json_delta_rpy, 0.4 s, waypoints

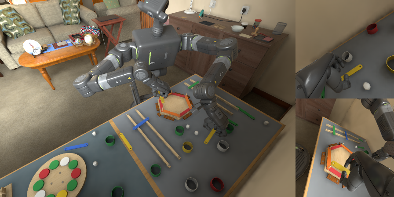R 416 -95 81, 0 0 -100, 20 98 0, 4, tips 18 33 106, 19 60 108, 6 44 64, -10 42 57, -22 41 52. L 682 64 33, 0 1 -100, -88 -48 0, 13, tips 18 -27 107, 17 -66 108, 7 -44 74, -10 -40 66, -22 -40 59. Base. Camera 940 -333 637, -68 20 -70, 31 95 -3

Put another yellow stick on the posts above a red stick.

{"right": {"position": {"x": 1.3, "y": 0.8, "z": -9.2}, "rotation": {"roll": 0.1, "pitch": 1.0, "yaw": -0.3}, "grip": 0.00, "thumb": {"thumb_x": 0.1, "thumb_y": 3.1, "thumb_z": -1.4}, "index": {"index_x": 0.5, "index_y": -3.5, "index_z": -1.5}, "middle": {"middle_x": 0.0, "middle_y": 0.2, "middle_z": 0.7}, "ring": {"ring_x": -0.2, "ring_y": 0.3, "ring_z": -0.2}, "little": {"little_x": 0.4, "little_y": 0.0, "little_z": -0.1}}, "left": {"position": {"x": -0.4, "y": 0.7, "z": -11.5}, "rotation": {"roll": -0.2, "pitch": -0.1, "yaw": 0.2}, "thumb": {"thumb_x": -0.1, "thumb_y": 0.1, "thumb_z": 0.0}, "index": {"index_x": 0.0, "index_y": 0.0, "index_z": -0.1}, "middle": {"middle_x": 0.0, "middle_y": -0.1, "middle_z": -0.7}, "ring": {"ring_x": 0.0, "ring_y": 0.0, "ring_z": 0.2}, "little": {"little_x": 0.7, "little_y": 0.0, "little_z": -0.7}}, "base": {"forward": 0.0, "left": 0.1, "turn_left": 0.0}}
